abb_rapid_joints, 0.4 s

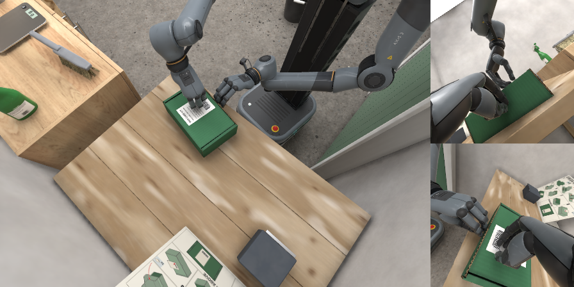R joints 39 20 -32 84 59 -84 -37, 576 -45 96, -8 -13 -99, 17 97 -15, 13, tips 16 33 123, 25 60 125, 6 66 126, -14 60 121. L joints 11 21 -65 80 -86 -63 118, 511 -7 46, 82 -2 -57, -57 1 -82, 0, tips 16 -43 123, 24 -53 124, 6 -53 124, -13 -52 121. Torso joints 710. Base. Camera 783 318 754, -20 -27 -94, -76 65 -2
T_ROB_R: MoveAbsJ [38.7,20.5,-31.6,84.2,58.9,-84.5,-37.2], vmax, fine, tool0;
T_ROB_R: g_MoveTo 13.2;
T_ROB_R: Set_thumb [16.5,33.5,123.4];
T_ROB_R: Set_index [24.7,60.1,124.7];
T_ROB_R: Set_middle [5.6,66.3,126.4];
T_ROB_R: Set_ring [-13.7,59.9,121.0];
T_ROB_L: MoveAbsJ [10.6,20.7,-64.7,79.5,-86.3,-62.7,118.5], vmax, fine, tool0;
T_ROB_L: g_MoveTo 0.0;
T_ROB_L: Set_thumb [16.0,-42.7,122.9];
T_ROB_L: Set_index [24.1,-53.4,124.4];
T_ROB_L: Set_middle [5.6,-53.5,124.1];
T_ROB_L: Set_ring [-13.0,-51.8,121.2];
Set_torso [709.8];
Set_base [0.0,0.0,0.0];

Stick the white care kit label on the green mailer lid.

T_ROB_R: MoveAbsJ [47.6,17.3,-31.8,67.0,61.6,-82.7,-43.3], vmax, fine, tool0;
T_ROB_R: g_MoveTo 12.4;
T_ROB_R: Set_thumb [16.5,33.4,123.4];
T_ROB_R: Set_index [24.6,61.0,124.9];
T_ROB_R: Set_middle [5.6,64.0,127.6];
T_ROB_R: Set_ring [-13.8,59.9,121.1];
T_ROB_L: MoveAbsJ [10.8,20.5,-64.6,79.2,-86.1,-62.5,118.5], vmax, fine, tool0;
T_ROB_L: g_MoveTo 0.6;
T_ROB_L: Set_thumb [16.9,-46.1,121.9];
T_ROB_L: Set_index [24.0,-51.4,123.7];
T_ROB_L: Set_middle [5.6,-53.1,124.3];
T_ROB_L: Set_ring [-12.7,-51.8,121.2];
Set_base [0.1,0.0,-0.1];
